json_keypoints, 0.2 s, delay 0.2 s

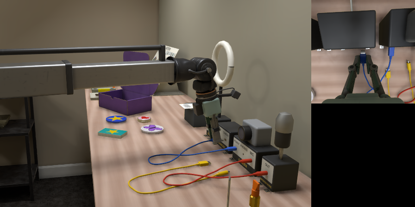R 1068 164 53, 25 0 -97, 0 -100 0, 16. Base. Camera 656 -770 408, 22 95 -24, 98 -22 1
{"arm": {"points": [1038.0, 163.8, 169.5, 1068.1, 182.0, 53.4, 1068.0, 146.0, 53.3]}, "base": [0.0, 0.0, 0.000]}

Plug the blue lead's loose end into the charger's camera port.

{"arm": {"points": [1043.5, 163.6, 169.2, 1074.6, 173.5, 53.3, 1074.5, 153.5, 53.3]}, "base": [0.2, 0.0, 0.000]}
